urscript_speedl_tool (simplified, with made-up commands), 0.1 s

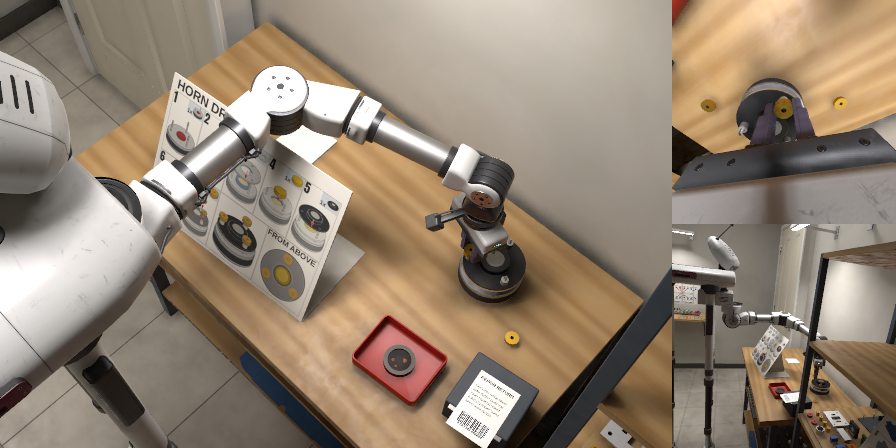R 230 1302 739, 0 100 2, -45 -1 89, 24. Base. Camera 2195, -1 85 52, 100 1 0

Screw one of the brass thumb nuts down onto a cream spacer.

speedl(in_tool([-0.011, 0.018, 0.000, 0.00, -0.04, 0.03]), a=5)
rq_move(207)
set_base([0.000, 0.000, 0.00])
